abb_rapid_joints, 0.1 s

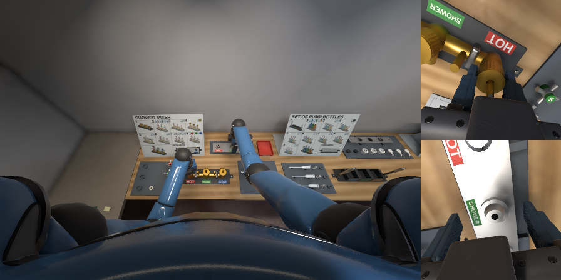R joints -6 29 55 0 -84 -83, 598 -157 49, 0 0 -100, 100 -1 0, 94. L joints -16 -5 105 0 -101 -147, 394 125 75, 0 0 -100, -30 95 0, 40. Torso joints 828. Base. Head 0 57. Camera 100 0 890, 54 0 -84, 0 -100 0
T_ROB_R: MoveAbsJ [-6.4,29.1,54.9,0.3,-83.9,-83.1], vmax, fine, tool0;
T_ROB_R: g_MoveTo 93.7;
T_ROB_L: MoveAbsJ [-16.1,-4.6,105.1,0.0,-100.6,-146.6], vmax, fine, tool0;
T_ROB_L: g_MoveTo 40.2;
Set_torso [827.7];
Set_base [0.0,0.0,0.0];
Set_head [0.0,57.2];

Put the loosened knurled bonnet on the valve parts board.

T_ROB_R: MoveAbsJ [-6.5,27.1,65.1,0.2,-92.1,-76.8], vmax, fine, tool0;
T_ROB_L: MoveAbsJ [-16.0,-4.5,105.0,0.0,-100.5,-119.6], vmax, fine, tool0;
T_ROB_L: g_MoveTo 19.9;
Set_base [-0.1,0.0,0.0];
